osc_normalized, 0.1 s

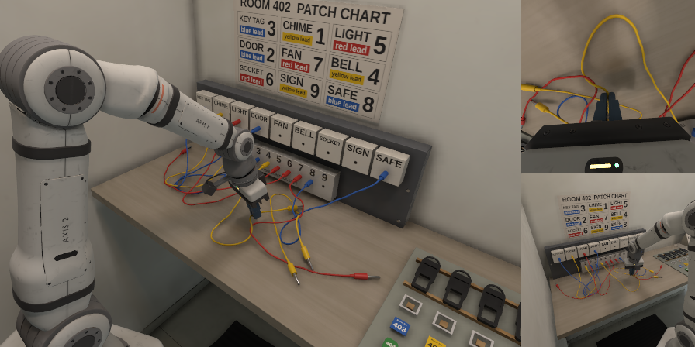R 475 -202 54, 21 -17 -96, 63 77 0, 3. Camera -184 -403 608, 81 23 -53, 29 -96 2

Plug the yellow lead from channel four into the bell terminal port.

[-0.018, 0.094, -0.008, 0.003, 0.005, -0.069, 1.00]
